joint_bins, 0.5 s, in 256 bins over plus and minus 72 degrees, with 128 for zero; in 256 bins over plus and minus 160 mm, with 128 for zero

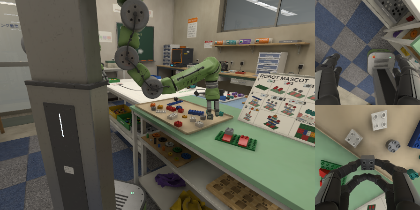R joints 65 -13 41 87 126 136 61, 238 -564 61, 1 -14 -99, 100 4 0, 25, tips 19 -19 146, 18 22 146, -18 4 140, -18 -7 141. L joints 6 -45 92 70 69 -158 153, 397 230 156, 0 0 -100, 0 -100 0, 126, tips 18 74 147, 18 -74 147, -18 -74 147, -18 74 147. Torso joints 664. Base. Camera -630 -495 369, 92 25 -30, 27 -96 1

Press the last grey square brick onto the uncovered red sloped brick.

154 148 127 111 126 131 123 21 128 128 128 128 128 128 128 128 128 128 128 128 128 128 128 128 128 128 128 255 128 128 128 128 128 128 128 128 128 128 128 128 128 128 128 128
